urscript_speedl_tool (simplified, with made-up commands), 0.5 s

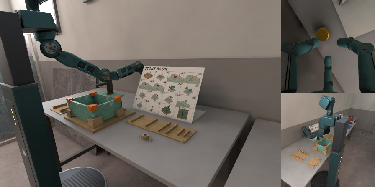R 85 337 1207, 21 98 -8, -96 22 17, 46, tips 0 -31 152, 27 15 152, -27 16 153. Base. Camera 383, -2 26 96, 100 7 0

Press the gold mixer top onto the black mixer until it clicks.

speedl(in_tool([0.028, -0.044, 0.020, -0.01, 0.01, 0.02]), a=5)
rq_move(176)
set_thumb([0.000, 0.000, 0.000])
set_index([0.000, 0.000, 0.000])
set_middle([0.000, 0.000, 0.000])
set_base([0.000, 0.000, 0.000])
